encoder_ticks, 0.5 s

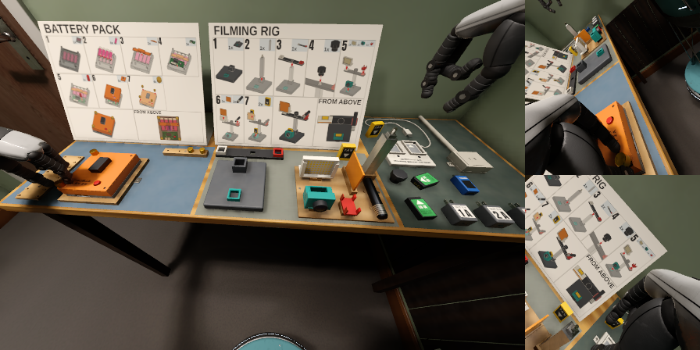R joints 136 75 -69 121 92 -100 46, 478 -332 217, 0 0 -100, 100 0 0, 16, tips 15 25 125, 15 69 126, 6 43 74. L joints 131 66 -109 76 134 -86 -80, 552 384 54, -1 1 -100, -1 100 1, 12, tips 16 -28 125, 15 -65 126, 7 -44 66. Torso joints 96. Base. Head -9 49. Camera 250 -12 341, 65 -10 -75, -16 -99 0
3598,2898,1262,3428,3100,908,2574,16,15,25,125,15,69,126,6,43,74,3543,2794,808,2916,3573,1070,1134,12,16,-28,125,15,-65,126,7,-44,66,96,0,0,2048,1947,2602

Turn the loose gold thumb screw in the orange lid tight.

3596,2898,1260,3430,3099,910,2574,17,15,24,125,15,69,126,6,44,74,3645,2990,780,3279,3161,1364,2014,11,15,-28,125,15,-66,126,6,-43,71,98,0,0,2048,1946,2601
